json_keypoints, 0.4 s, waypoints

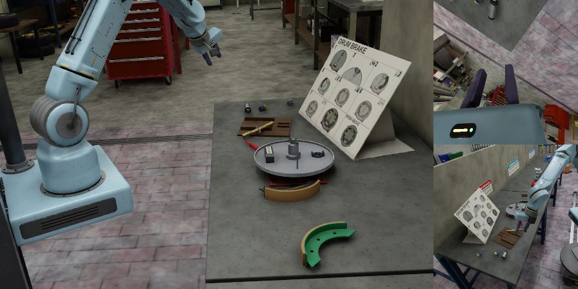R 617 277 216, 42 21 -88, -88 -12 -45, 35. Base. Camera -54 -1118 580, 40 82 -40, 89 -46 -7
{"arm": {"points": [566.4, 251.2, 322.0, 641.4, 280.1, 228.7, 592.8, 273.5, 203.8]}, "base": [0.0, 0.0, 0.000]}

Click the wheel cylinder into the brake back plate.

{"arm": {"points": [669.5, 232.7, 241.7, 740.1, 248.4, 142.1, 690.5, 264.5, 124.6]}}
